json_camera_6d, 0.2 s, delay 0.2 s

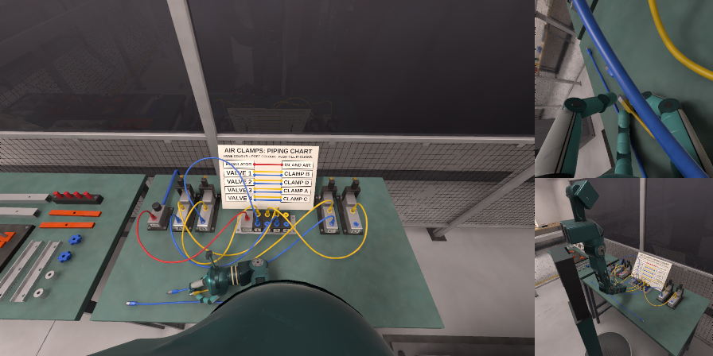R -251 401 764, -78 50 38, 60 40 70, 23, tips 0 -21 153, 15 9 151, -18 10 152. Base. Head 13 51. Camera 868, 0 -63 -78
{"arm": {"position": [-0.251, 0.401, 0.764], "rotation": [-0.198, -0.771, 0.605, 0.597, 0.395, 0.698], "gripper": 0.023, "thumb": [0.000, -0.021, 0.153], "index": [0.015, 0.009, 0.151], "middle": [-0.018, 0.010, 0.152]}, "base": [0.000, 0.000, 0.000], "head": [0.225, 0.889]}

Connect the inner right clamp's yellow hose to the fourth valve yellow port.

{"arm": {"position": [-0.246, 0.405, 0.760], "rotation": [-0.158, -0.769, 0.619, 0.610, 0.417, 0.673], "gripper": 0.034, "thumb": [0.000, -0.021, 0.153], "index": [0.028, 0.016, 0.156], "middle": [-0.019, 0.011, 0.153]}, "base": [0.000, 0.000, 0.000], "head": [0.227, 0.889]}
